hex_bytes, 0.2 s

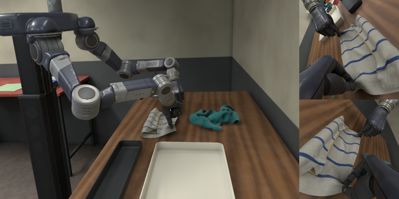R 72 455 1139, 13 99 -2, 24 -1 97, 0, tips 15 33 124, 18 45 124, 6 45 63, -10 43 56, -22 42 51. L 112 454 1375, 14 99 -1, 7 0 100, 0, tips 13 -39 126, 17 -52 126, 7 -45 63, -10 -43 56, -22 -42 51. Base. Camera 1351, -2 28 96, 100 6 0

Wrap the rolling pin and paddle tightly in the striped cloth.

7FC801803800800800FFF8008008008008008008008008008008008008008008007F98047FD800800800FFF800800800800800800800800800800800800800800800800800800
